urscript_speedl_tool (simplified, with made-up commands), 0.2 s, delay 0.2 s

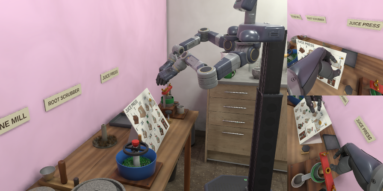R 143 459 1792, 0 100 0, -90 0 -43, 11, tips 15 29 125, 15 65 126, 7 44 74, -10 40 66, -22 39 60. L 98 420 1567, -21 84 50, 92 0 39, 15, tips 15 -26 125, 15 -68 126, 6 -44 74, -10 -40 66, -21 -39 60. Base. Camera 725, -1 30 95, 100 4 0

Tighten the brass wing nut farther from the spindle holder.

right: speedl(in_tool([-0.021, -0.032, 0.008, 0.00, 0.01, -0.70]), a=5)
right: rq_move(228)
right: set_thumb([0.000, 0.000, 0.000])
right: set_index([0.000, 0.000, 0.000])
right: set_middle([0.000, 0.000, 0.000])
right: set_ring([0.000, 0.000, 0.000])
right: set_little([0.000, 0.000, 0.000])
left: speedl(in_tool([0.000, 0.000, 0.000, 0.00, 0.00, 0.00]), a=5)
left: rq_move(215)
left: set_thumb([0.000, 0.000, 0.000])
left: set_index([0.000, 0.000, 0.000])
left: set_middle([0.000, 0.000, 0.000])
left: set_ring([0.000, 0.000, 0.000])
left: set_little([0.000, 0.000, 0.000])
set_base([0.000, 0.000, 0.00])
